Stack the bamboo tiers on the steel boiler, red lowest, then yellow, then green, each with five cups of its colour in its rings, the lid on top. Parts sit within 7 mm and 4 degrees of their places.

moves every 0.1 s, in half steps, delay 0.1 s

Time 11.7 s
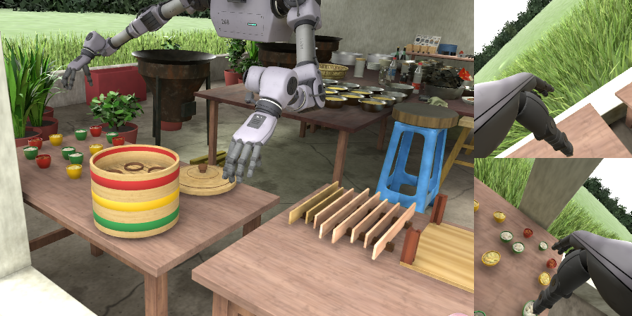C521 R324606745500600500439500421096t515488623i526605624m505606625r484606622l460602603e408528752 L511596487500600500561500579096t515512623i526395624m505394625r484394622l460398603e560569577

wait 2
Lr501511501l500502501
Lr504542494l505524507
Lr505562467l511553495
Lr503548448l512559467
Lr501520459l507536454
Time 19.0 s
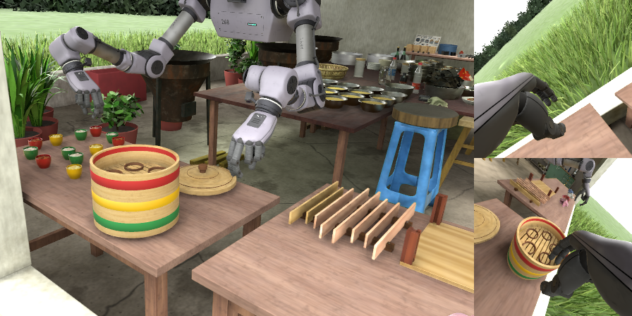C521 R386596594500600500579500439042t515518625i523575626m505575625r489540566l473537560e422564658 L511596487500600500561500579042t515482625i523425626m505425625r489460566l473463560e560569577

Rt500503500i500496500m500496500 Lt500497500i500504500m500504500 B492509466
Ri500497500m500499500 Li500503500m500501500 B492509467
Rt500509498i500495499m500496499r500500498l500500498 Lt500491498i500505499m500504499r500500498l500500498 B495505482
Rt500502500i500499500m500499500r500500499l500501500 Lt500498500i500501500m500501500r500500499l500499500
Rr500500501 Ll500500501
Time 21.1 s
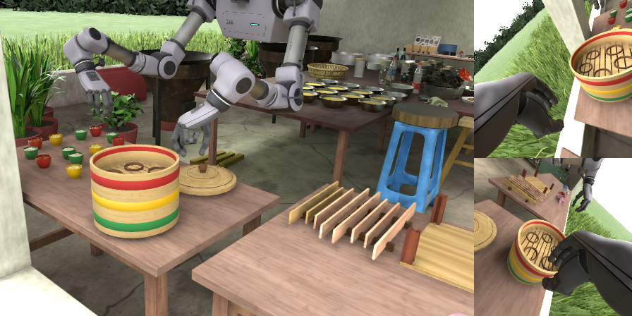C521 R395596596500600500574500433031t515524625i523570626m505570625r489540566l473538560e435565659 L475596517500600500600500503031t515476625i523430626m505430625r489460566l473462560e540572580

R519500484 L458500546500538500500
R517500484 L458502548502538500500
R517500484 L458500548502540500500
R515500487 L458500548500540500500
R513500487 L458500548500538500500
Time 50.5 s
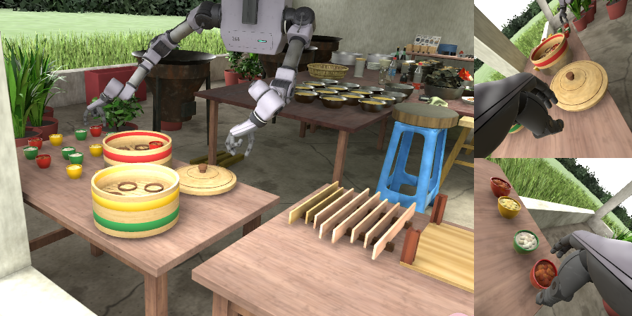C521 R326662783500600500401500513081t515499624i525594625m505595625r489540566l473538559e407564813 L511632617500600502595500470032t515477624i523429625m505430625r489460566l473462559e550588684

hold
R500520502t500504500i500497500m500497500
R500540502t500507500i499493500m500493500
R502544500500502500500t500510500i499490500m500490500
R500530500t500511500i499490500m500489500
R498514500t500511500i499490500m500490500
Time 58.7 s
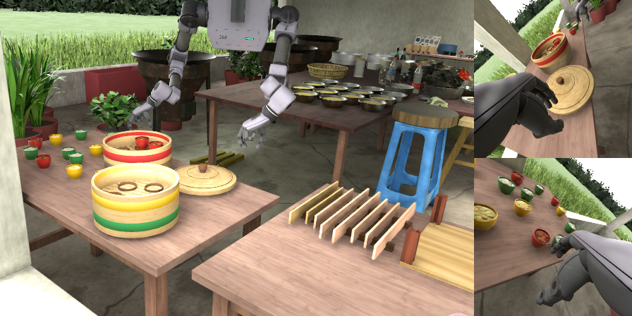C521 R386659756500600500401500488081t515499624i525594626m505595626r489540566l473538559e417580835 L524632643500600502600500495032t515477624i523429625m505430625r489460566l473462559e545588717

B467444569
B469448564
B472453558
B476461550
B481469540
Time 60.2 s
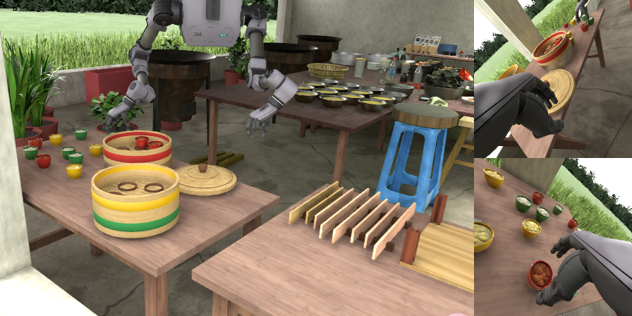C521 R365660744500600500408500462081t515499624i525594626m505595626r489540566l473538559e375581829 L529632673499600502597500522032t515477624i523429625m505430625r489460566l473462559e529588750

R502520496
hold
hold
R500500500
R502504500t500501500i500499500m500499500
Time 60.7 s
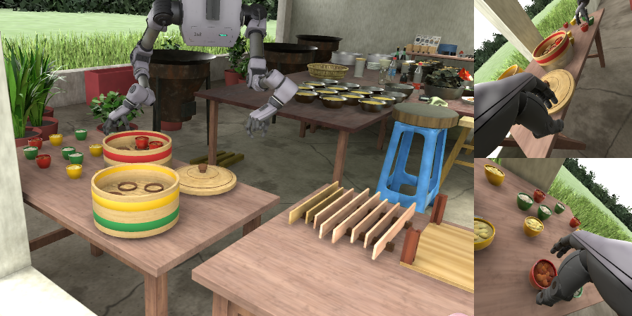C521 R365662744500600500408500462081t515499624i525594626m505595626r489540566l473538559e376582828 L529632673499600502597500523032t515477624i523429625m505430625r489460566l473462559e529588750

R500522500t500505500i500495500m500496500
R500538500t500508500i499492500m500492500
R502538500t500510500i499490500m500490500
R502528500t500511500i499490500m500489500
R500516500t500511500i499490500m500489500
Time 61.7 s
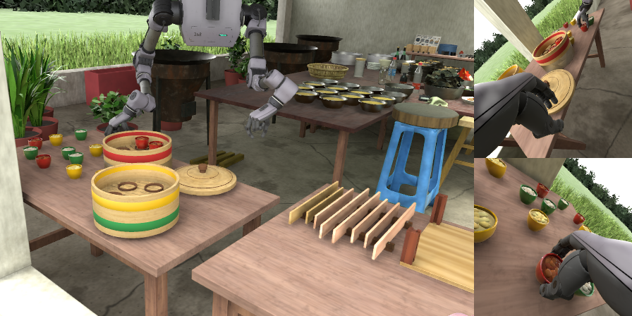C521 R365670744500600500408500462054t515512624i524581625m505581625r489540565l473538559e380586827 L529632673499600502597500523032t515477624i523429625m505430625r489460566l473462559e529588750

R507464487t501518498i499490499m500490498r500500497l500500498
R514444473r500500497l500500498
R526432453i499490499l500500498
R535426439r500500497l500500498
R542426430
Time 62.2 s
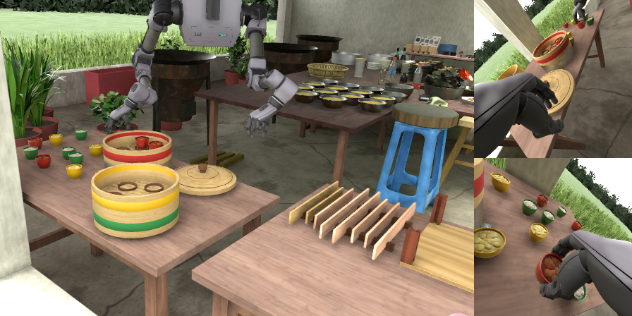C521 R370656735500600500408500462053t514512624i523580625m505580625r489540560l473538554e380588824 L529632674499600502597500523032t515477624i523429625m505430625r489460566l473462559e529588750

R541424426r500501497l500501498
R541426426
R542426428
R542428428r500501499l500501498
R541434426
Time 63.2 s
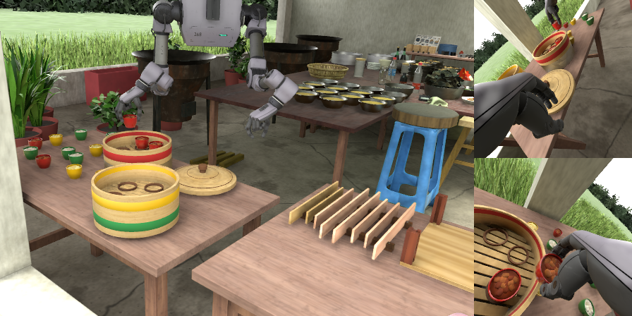C521 R395629693500600500408500462053t514512624i523580625m505580625r488543556l472540551e413608779 L529632673499600502597500523032t515477624i523429625m505430625r489460566l473462559e529588750

R554512407
R554514407
R554514405
R554516407
R552522411
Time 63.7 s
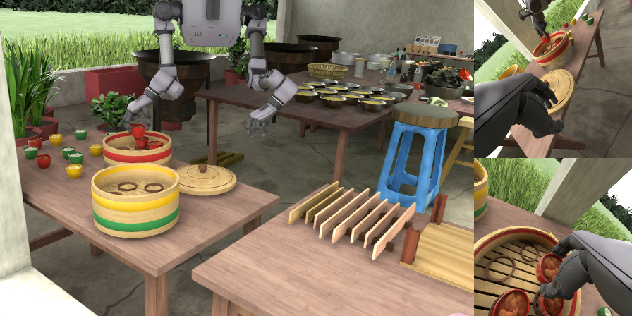C521 R407632670500600501408500462053t514512624i523580625m505580625r488543556l472540551e425605761 L529632673499600502597500523032t515477624i523429625m505430625r489460566l473462559e529588750

R545542424
R533560443
R519566466
R509554485
R501534494
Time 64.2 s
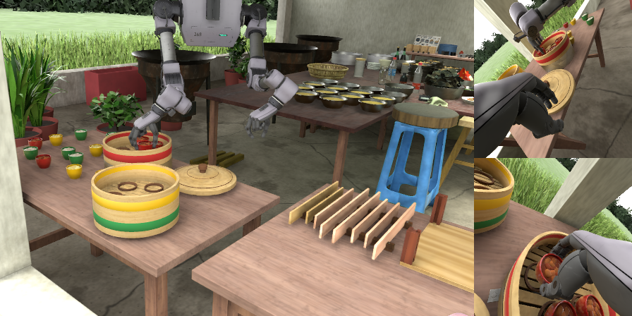C521 R417646654500600501408500462053t514512624i523580625m505580625r488543556l472540551e432599745 L529632673499600502597500523032t515477624i523429625m505430625r489460566l473462559e529588750

hold
hold
hold
R500508502t501514498i500493499m500493499
R500514502t500505500i500498500m500498500
Rt500499500i500501500m500501500
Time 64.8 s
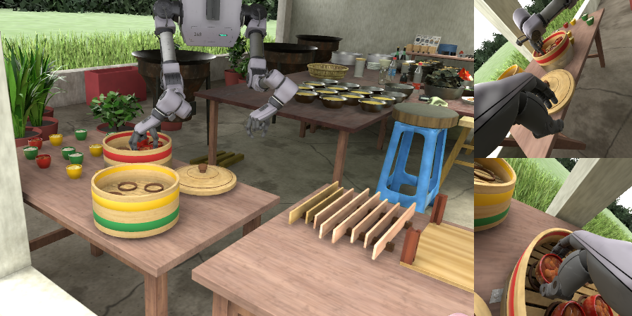C521 R417649654500600500408500462053t514512624i523580625m505580625r488543556l472540551e431599745 L529632673499600502597500523032t515477624i523429625m505430625r489460566l473462559e529588750

R500502500
Rt500499500i500501500m500501500
Ri500501500
R500492500t500497500i500503500m500503500
R500480500t500494500i501506500m500507500r500499503l500499502
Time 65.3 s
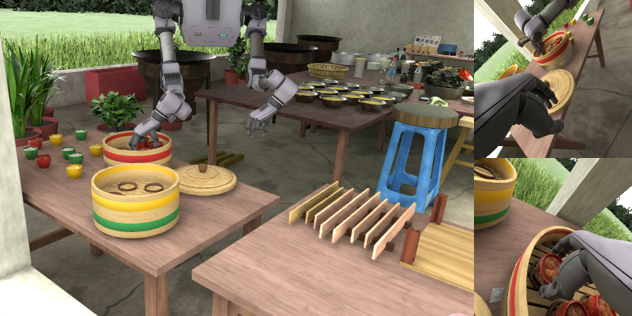C521 R417649654500600500408500462058t514509624i524583625m505582625r488543556l472540551e431599745 L529632673499600502597500523032t515477624i523429625m505430625r489460566l473462559e529588750

R496458502t501492500i501509500m500509500r500498506l500499504
R485440507t501491500i501509500m500510500r500497506l500499504
R452444522500502500500t501494500r500499506l500499505
R419460538t500497500i500503500r500500504
R402476547502504502500r500500503l500499503
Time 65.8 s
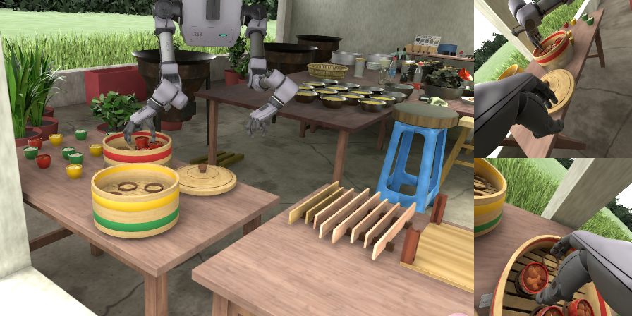C521 R408637659500600500407500462081t515498624i525594625m505594626r489540564l473539558e425601749 L529632673499600502597500523032t515477624i523429625m505430625r489460566l473462559e529588750

R398482549
R396488550500504500500r500500501
R396492550500504500500
R398494549500504500500
R396496550500504500500
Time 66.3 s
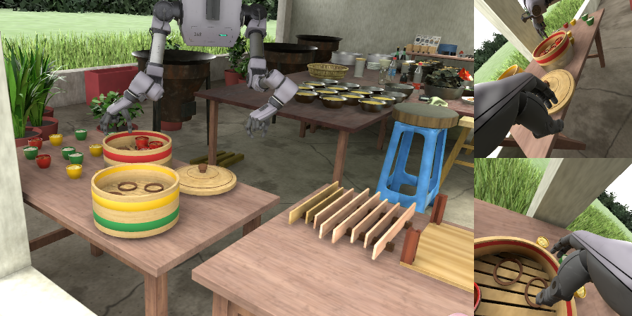C521 R381634672500600500406500466081t515498624i525594625m505595625r489540566l473538559e399604761 L529632673499600502597500523032t515477624i523429625m505430625r489460566l473462559e529588750

R396498548500504500500
R396502550
R398510549502504500500
R398518549
R400522547500504502500
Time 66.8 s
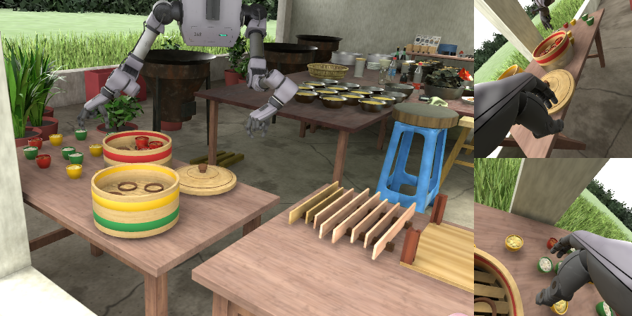C521 R353636685500600500405501468081t515498624i525594625m505595625r489540566l473538559e366592775 L529632673499600502597500523032t515477624i523429625m505430625r489460566l473462559e529588750

R400526547500504502500
R400528547500504500500
R400528547500504500500
R402526547500504500500
R400528549500504500500
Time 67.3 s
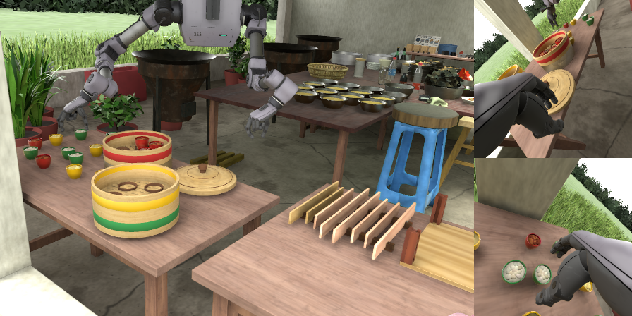C521 R327643698500600500404500472081t515498624i525594625m505595625r489540566l473538559e342568783 L529632673499600502597500523032t515477624i523429625m505430625r489460566l473462559e529588750

R400528547
R402528547500504500500
R400528547
R400528547500504500500
R402526549
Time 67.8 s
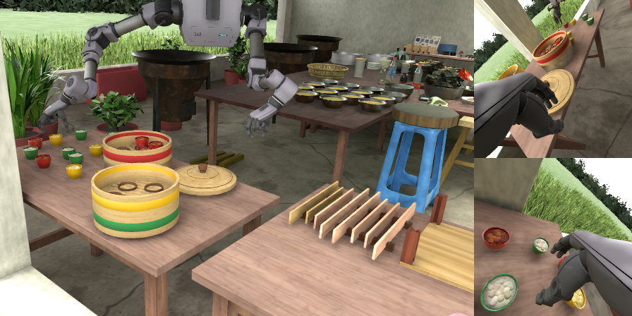C521 R300651710501600500403501475081t515498624i525594625m505595625r489540566l473538559e336555783 L529632673499600502597500523032t515477624i523429625m505430625r489460566l473462559e529588750

R402528549498504502500
R406528547500504502500
R413530542500504502500
R434534530
R458538520
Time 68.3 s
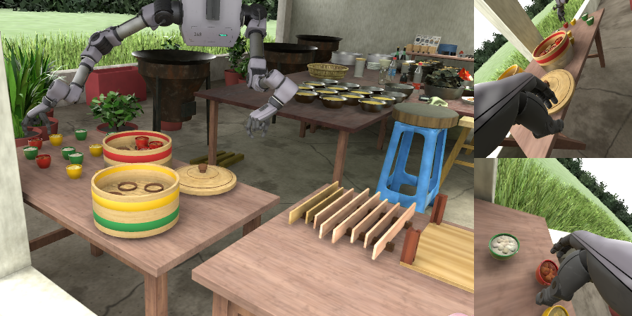C521 R278658721500600500403500478081t515498624i525594625m505595625r489540566l473538559e339561785 L529632673499600502597500523032t515477624i523429625m505430625r489460566l473462559e529588750

R481530510500502500500
R496512502
hold
hold
R502520498t500501500i500498500m500499500
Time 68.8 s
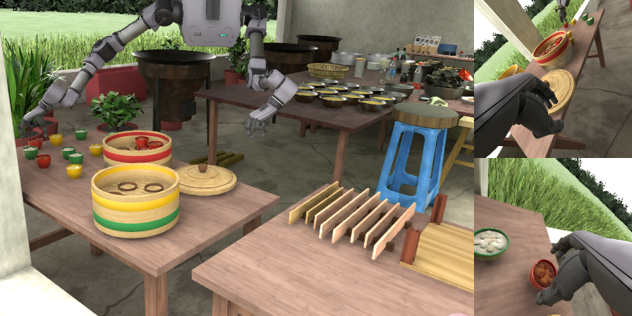C521 R274662723500600500402500478081t515498624i525594625m505595625r489540566l473538559e343569782 L529632673499600502597500523032t515477624i523429625m505430625r489460566l473462559e529588750

R502540498500500502500t500505500i500495500m500495500
R504544498t500508500i499492500m500492500
R502532498t500510500i499490500m500490500
R500514500t500511500i499490500m500489500
R500504500t500511500i499490500m500489500
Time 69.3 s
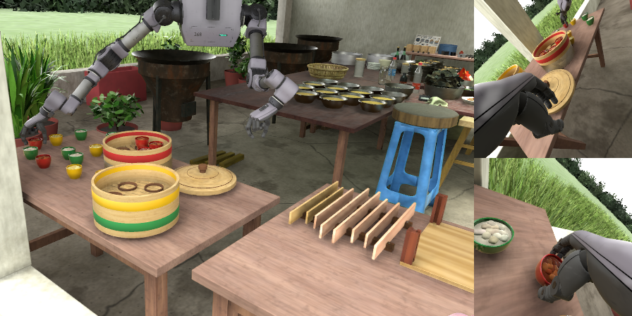C521 R274670723499600500402499478058t515510625i524582625m505583626r489540566l473538559e350578775 L529632673499600502597500523032t515477624i523429625m505430625r489460566l473462559e529588750

Rt500509500i500495500m500495500
Rt500502500i500499500m500499500
R500494500t501509499i500497499m500497498r500500498l500500499
R502484500500498500500t501516498i499493499m500493498r500500497l500500497
R515468489500492500500t501517498i499492499m500492498r500500497
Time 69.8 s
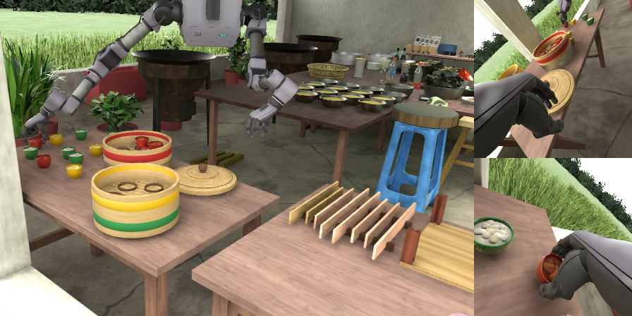C521 R275669723499600500402499478053t515512624i524581625m505580625r489540564l473538558e349577777 L529632673499600502597500523032t515477624i523429625m505430625r489460566l473462559e529588750

R534454475500486500500t501518498i499489499m500490498r500500497l500500498
R563452460500476500500r500500497l500500498
R582456450500468498500r500500497l500500498
R593460445500466498500i499490499r500501497l500500498
R597460443500464498500
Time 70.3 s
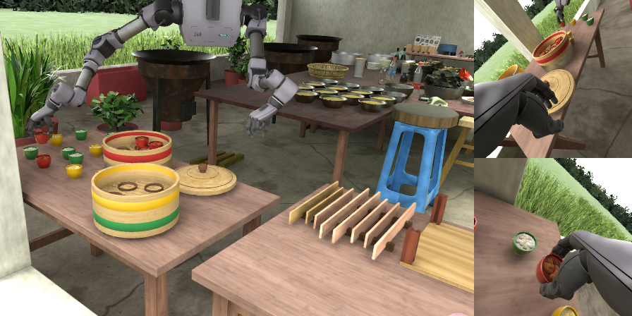C521 R291657712499600500410499457053t515512625i523580625m505580625r489540559l473538554e339562786 L529632674499600502597500523032t515477624i523429625m505430625r489460566l473462559e529588750

R598460447500464498500r500501498l500501498
R594460451500466498500
R594460451500464498500r500501498l500501498
R596460451500464498500
R600460453500464500500
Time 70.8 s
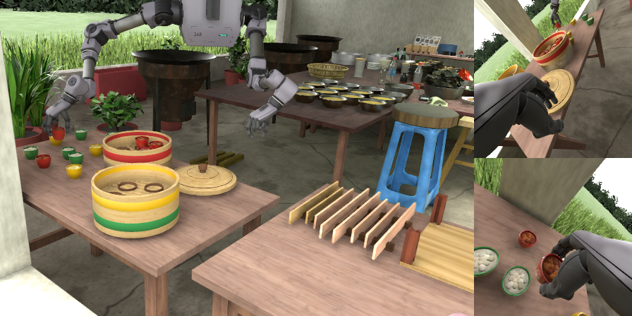C521 R317647699499600500428499430053t515512625i523580625m505580625r488542556l472539551e333548782 L529632673499600502597500523032t515477624i523429625m505430625r489460566l473462559e529588750

R598462455500464500500
R600460457500464498500
R599460459500466498500e495468464
R599460461500464498500e503510494
R603462464500464500500e512554523
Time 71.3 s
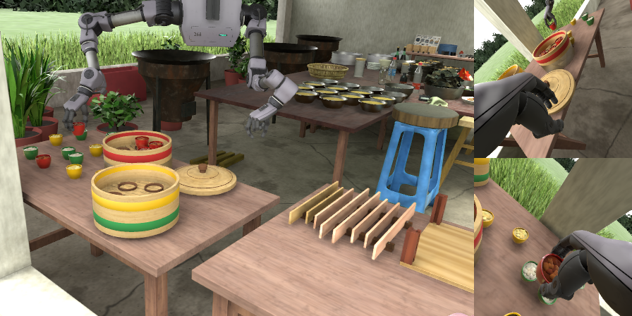C521 R340637689499600499451499413053t515512625i523580625m505580625r488542556l472539551e331540774 L529632673499600502597500522032t515477624i523429625m505430625r489460566l473462559e529588750

R602464469500466500500
R604466468500466498500
R606474468500464500500
R610488470500462500500
R610506474500462500500
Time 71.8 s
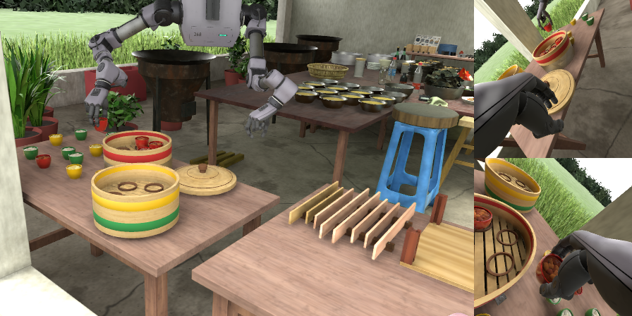C521 R371629680500600500485500401053t515512625i523580625m505580625r488542556l472539551e345572781 L529632673499600502597500522032t515477624i523429625m505430625r489460566l473462559e529588750

R600520477500466500500
R575552483500474500500
R543580490500484500500t502518497r500501500l500501499
R518582498
R506566499
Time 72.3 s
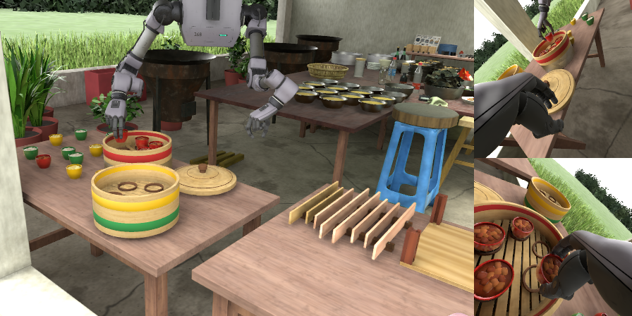C521 R388643676500600500505500400053t515512624i523580625m505579625r488543556l472540550e372596781 L529632674499600502597500523032t515477624i523429625m505430625r489460566l473462559e529588750

R500536500
hold
hold
hold
hold
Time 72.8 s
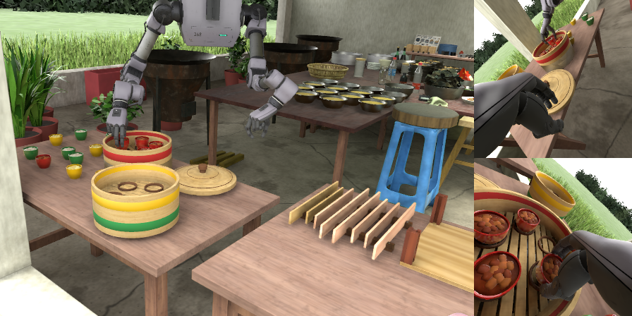C521 R388648676500600500504500400053t515512624i523580625m505579625r488543556l472540550e375598781 L529632673499600502597500523032t515477624i523429625m505430625r489460566l473462559e529588750

hold
R500508500t501509500i500495500m500496500
R498514500t500499500i500499500m500499500
R500512500i500501500m500501500
hold
Rt500501500i500501500m500501500
R500498500t500499500i500501500m500501500
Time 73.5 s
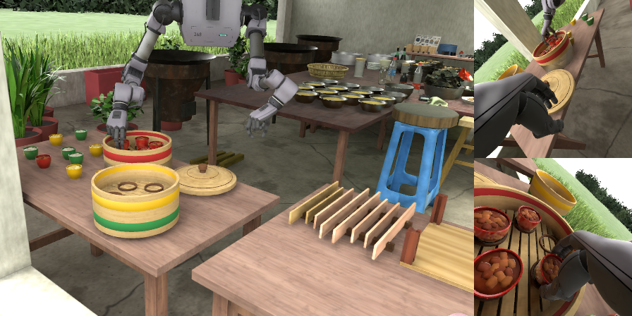C521 R388650676500600500504500400056t515510624i524581625m505581625r488543556l472540550e376599781 L529632673499600502597500523032t515477624i523429625m505430625r489460566l473462559e529588750

R500490500t500496500i500505500m500505500
R498480500t500493500i501508500m500508500r500498504l500499504
R498460500t500491500i501510500m500511500r500497506l501497505
R494442501t500493500i501508500m500509500r500498507l501498506
R470432501r500499505l500499505
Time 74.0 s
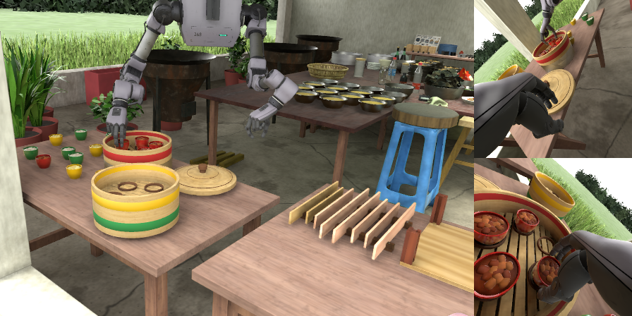C521 R388644676500600500504500400075t515501624i525591625m505591625r489540561l473538555e371596781 L529632673499600502597500523032t515477624i523429625m505430625r489460566l473462559e529588750

R440438501r500500504
R414464502l500500502
R402492503
R396512503
R394524504
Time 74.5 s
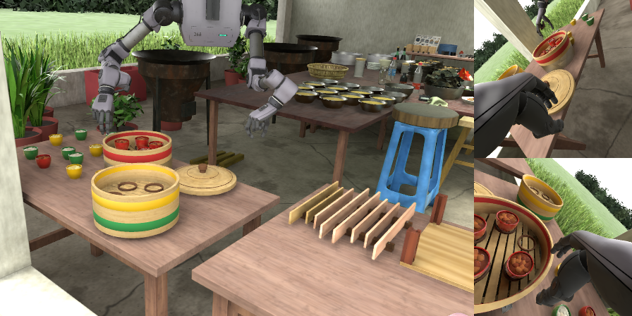C521 R372634677500600500504500400081t515499624i525594625m505595625r489540566l473537559e348576780 L529632673499600502597500522032t515477624i523429625m505430625r489460566l473462559e529588750

R398534503
R402542505
R402546505
R402546503
R404544503
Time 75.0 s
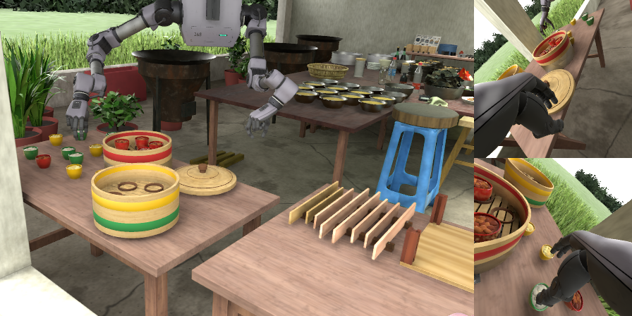C521 R342645678500600500504500400081t515499624i525594625m505595625r489540566l473537559e340563776 L529632673499600502597500523032t515477624i523429625m505430625r489460566l473462559e529588750

R402546505
R406544505
R414540504
R430534502500498502500
R448526501
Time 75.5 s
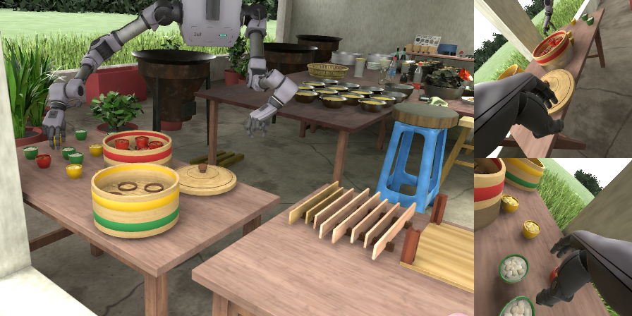C521 R319655679501600499504499400081t515499624i525594625m505595625r489540566l473537559e343568770 L529632673499600502597500523032t515477624i523429625m505430625r489460566l473462559e529588750

R472516501
R490506501
hold
hold
B501500500
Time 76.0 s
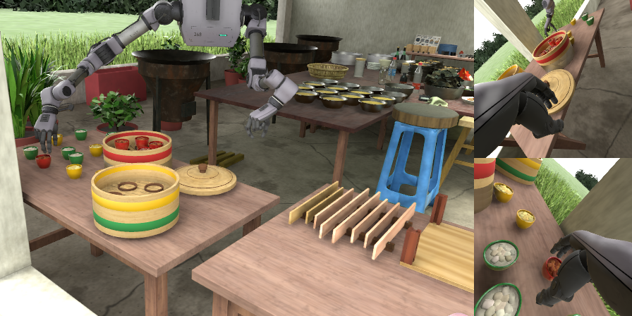C521 R312659679500600500505500400081t515499624i525594625m505595625r489540566l473537559e346571764 L529632674499600502597500522032t515477624i523429625m505430625r489460566l473462559e529588750

B506494500
B514484500
R495496494 B519478501
B517480501
hold
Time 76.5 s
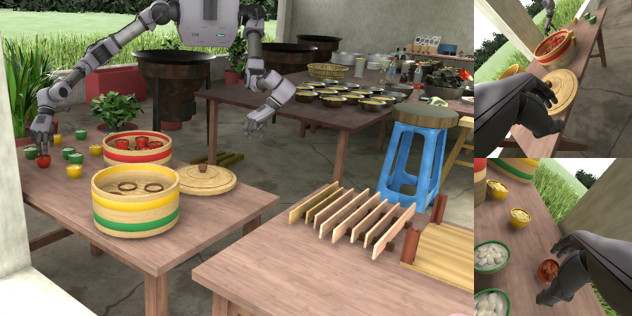C521 R308659673500600500505500400081t515499624i525594625m505595625r489540566l473537559e342571758 L525632668499600502597500523032t515477624i523429625m505430625r489460566l473462559e525588744

hold
hold
hold
hold
hold
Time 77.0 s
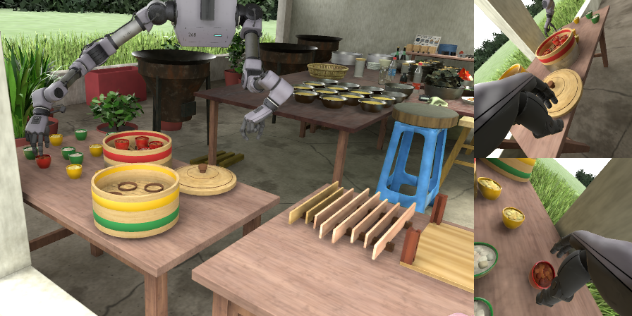C521 R306658670500600500505500400081t515499624i525594625m505595625r489540566l473537559e340571755 L523632665499600502597500523032t515477624i523429625m505430625r489460566l473462559e523588742

hold
hold
hold
hold
R500502500
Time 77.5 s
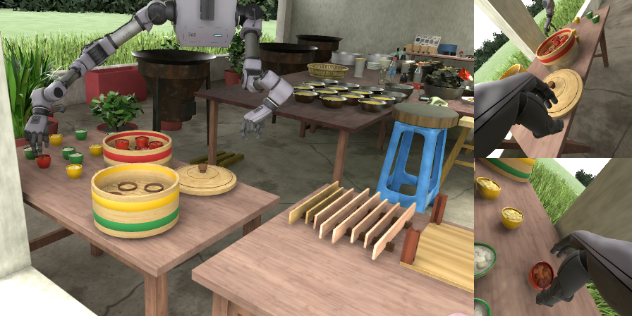C521 R306659671500600500505500400081t515499624i525594625m505595625r489540566l473537559e340571755 L523632665499600502597500523032t515477624i523429625m505430625r489460566l473462559e523588742

R498514500
R498524500500502500500
R502520500
R502508500
hold
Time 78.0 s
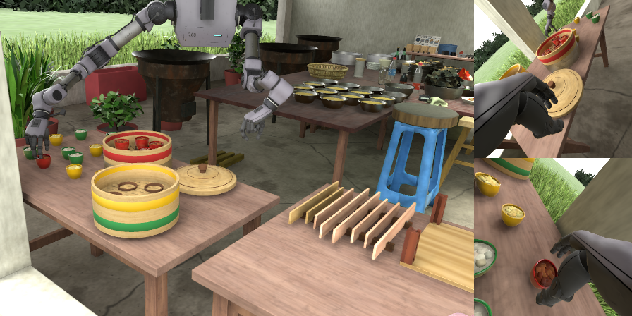C521 R307662670500600500504500400081t515499624i525594625m505595625r489540566l473537559e343574753 L523632665499600502597500523032t515477624i523429625m505430625r489460566l473462559e523588742

hold
hold
hold
R498520500t500504500i500497500m500497500
R496540500502500498500t500508500i499493500m500493500
R502542498t500510500i499490500m500490500
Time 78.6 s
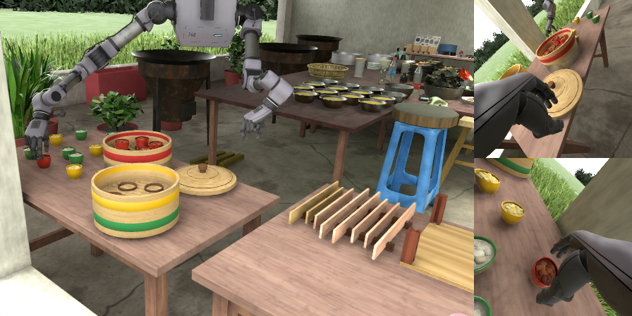C521 R306665671500600500504500400076t515501624i525592625m505593625r489540566l473537559e344574752 L523632665499600502597500523032t515477624i523429625m505430625r489460566l473462559e523588742

R504528498t500511500i499490500m500490500
R500516500t500511500i499490500m500490500
Rt500504500i500495500m500495500
Rt501500500i500499500m500499500
R500500502t501507500i500498500m500498500r500500499
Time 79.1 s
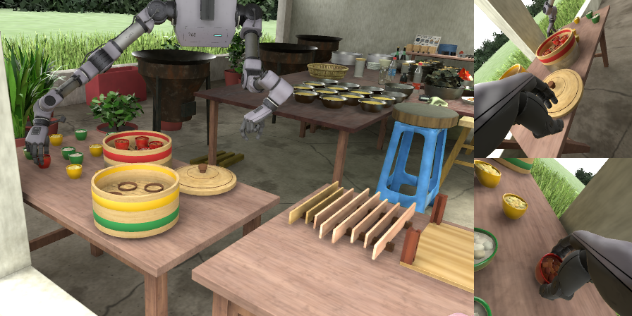C521 R306670670501600500504500400055t515511624i524581626m505581626r489540566l473537559e350576741 L523632665499600502597500523032t515477624i523429625m505430625r489460566l473462559e523588742

R500494502t501515499i500494500m500495499r500500497l500500498
R502484500500498500500t501518498i499492499m500492498
R514466497500494502500r500500497l500500497
R532448493500488502500t501518498i499489499m500490498r500500497
R559440491500480500500i499490499l500500498
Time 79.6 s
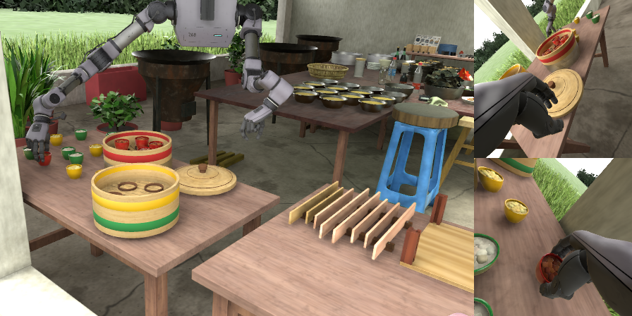C521 R309663670500600501509501400053t515513625i524581625m505581625r489540562l473537556e344575752 L523632665499600502597500523032t515477624i523429625m505430625r489460566l473462559e523588742

R581440485500474498500r500500497l500500498
R593440482500470498500t501518497m500491498l500500498
R593440483500468498500r500501497l500501498
R593440483500468498500
R591440484500468498500
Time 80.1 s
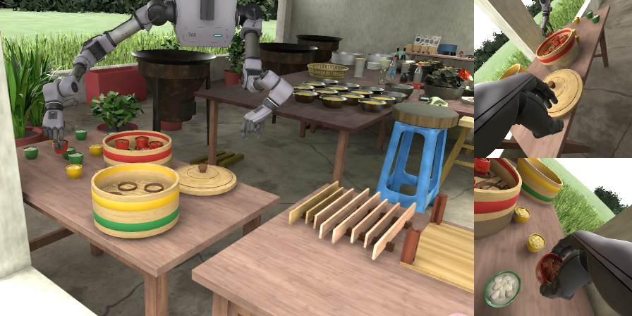C521 R332648666500600501534501406053t514513624i524580625m505580625r488541557l473538553e336566760 L523632665499600502597500523032t515477624i523429625m505430625r489460566l473462559e523588742

R593440482500468498500r500501499l500501498
R589442482500468498500
R591440482500468498500
R591444484500468500500r500501499l500501499
R597456481500468500500
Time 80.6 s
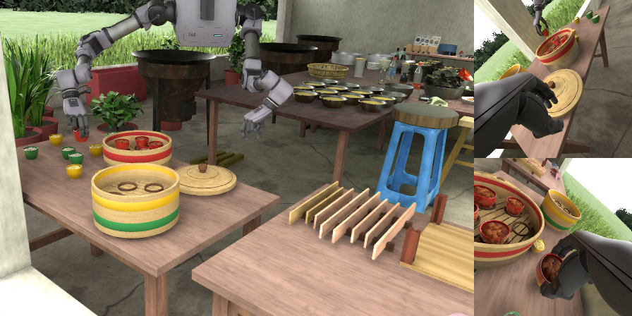C521 R356633662499600501560501420053t514513624i524580625m505580625r488542556l472539551e335563758 L523632665499600502597500523032t515477624i523429625m505430625r489460566l473462559e523588742

R601472481500466498500
R607484480500464498500
R605496480500464500500
R603512481500466500500
R595530483500468498500
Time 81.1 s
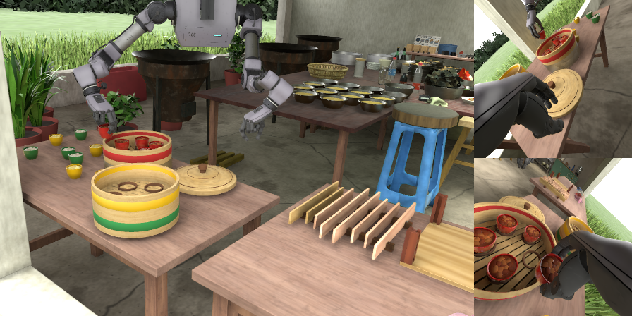C521 R383630657499600500582501443053t514513624i524580625m505580625r488543556l472540551e354583748 L523632665499600502597500523032t515477624i523429625m505430625r489460566l473462559e523588742

R571556487500476498500
R541576492500486500500
R518576498500494500500
R508560499500498500500
R500534500
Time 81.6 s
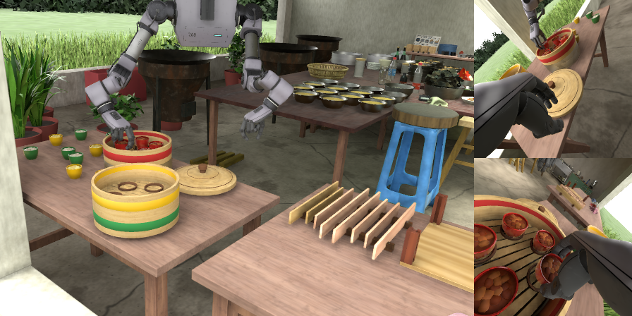C521 R394647655500600501589500454053t514513624i524580625m505580625r488543556l472540551e371594743 L523632665499600502597500523032t515477624i523429625m505430625r489460566l473462559e523588742

R500510500
hold
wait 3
R498498498
hold
R498498498
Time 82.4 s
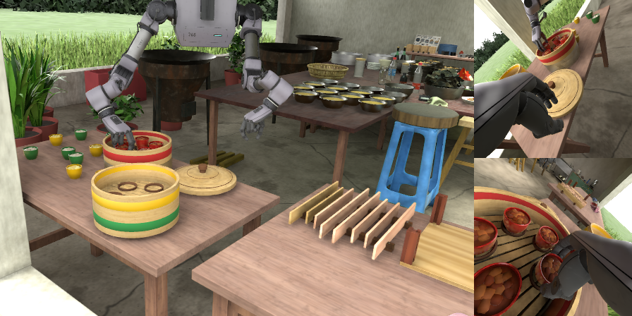C521 R394648655500600501589500454053t514513624i524580625m505580625r488543556l472540551e372594743 L523632665499600502597500523032t515477624i523429625m505430625r489460566l473462559e523588742

Rt503518498
hold
hold
R502508500t500509499i500495499m500496499
R504514500t499500500i500499500m500500501
